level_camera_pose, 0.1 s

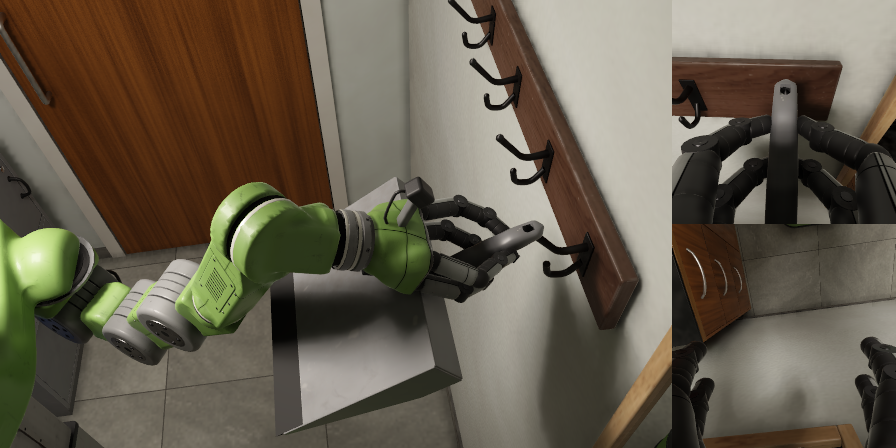R 102 1049 157, 0 100 0, 1 0 100, 126, tips 18 -74 147, 18 74 147, -18 74 147, -18 -74 147. L 111 574 390, 91 40 12, 12 2 -99, 15, tips 19 15 145, 18 -16 145, -18 -6 143, -18 4 143. Camera 2248, -8 79 61, 99 10 0
R526762289500600500501500600126t500500500i500500500m500500500r500500500 L528643347591540512512502401015t500500500i500500500m500500500r500500500

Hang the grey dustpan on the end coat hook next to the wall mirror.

L528645348590541512512502401000t500470483i502543471m500533476r500468476
